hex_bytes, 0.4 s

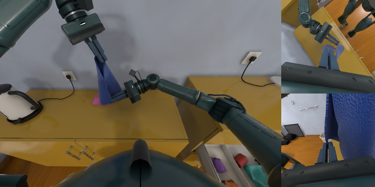R -129 325 307, -91 26 -32, -34 -1 94, 5. L -143 144 348, 37 93 -9, -72 22 -66, 4. Base. Head 0 43. Camera 799, 0 68 73, 100 0 0

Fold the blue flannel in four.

7FF80181B800800800FFF800800800800800800FFF800800800800800
